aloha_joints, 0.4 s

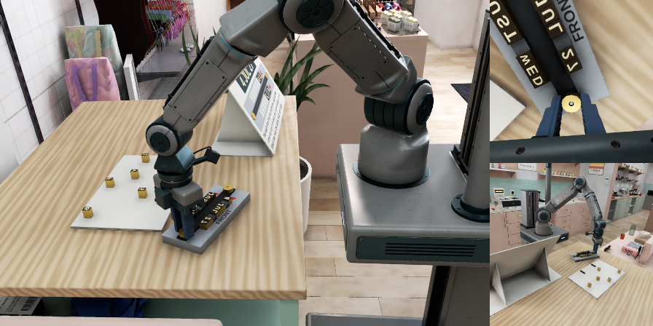R joints -51 42 -39 112 41 41 119, 503 170 40, 0 0 -100, -74 67 0, 24. Torso joints 559. Base. Camera 254 916 629, 13 -86 -49, -99 -11 -6
[-0.894, 0.740, -0.685, 1.948, 0.719, 0.707, 2.070, 0.22, 0.559, 0.000, 0.000, 0.000]

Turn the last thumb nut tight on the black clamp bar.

[-0.894, 0.741, -0.685, 1.947, 0.718, 0.708, 2.073, 0.35, 0.559, 0.000, 0.000, -0.001]
